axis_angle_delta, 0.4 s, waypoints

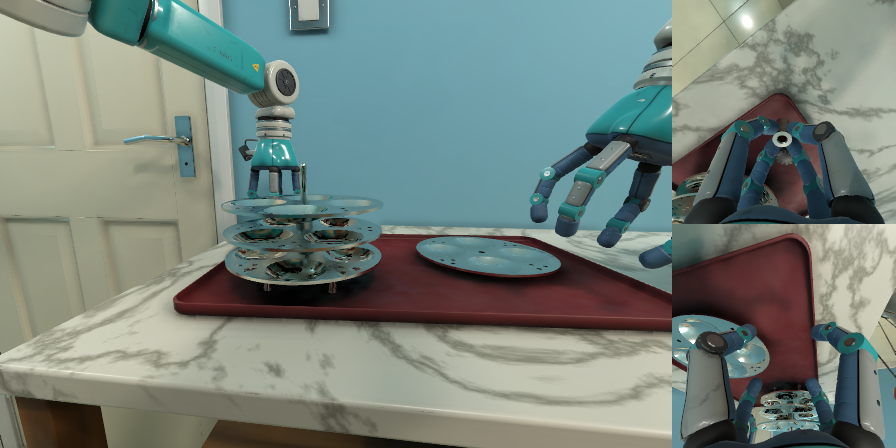R 511 -91 79, -3 34 -94, -75 61 24, 80, tips 0 -47 123, 46 0 123, 0 46 123, -47 0 123. L 618 331 59, 0 0 -100, 88 47 0, 14, tips 0 14 123, 16 0 122, 0 -13 123, -11 0 123. Base. Head 22 11. Camera 166 35 141, 91 36 -20, 37 -93 0

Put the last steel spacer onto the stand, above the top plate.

right position: 0.0 0.0 0.0; gripper: 8.0; thumb: 0.0 0.0 0.0; index: 0.0 0.0 0.0; middle: 0.0 0.0 0.0; ring: 0.0 0.0 0.0
left position: -9.2 -8.3 9.2; rotation: 0.19 0.71 0.67 0.1; gripper: 0.1; thumb: 0.0 -1.2 -0.7; index: -1.6 0.0 -0.8; middle: 0.0 1.8 -1.0; ring: 1.6 0.0 -0.9
base: 0.0 0.0 0.0
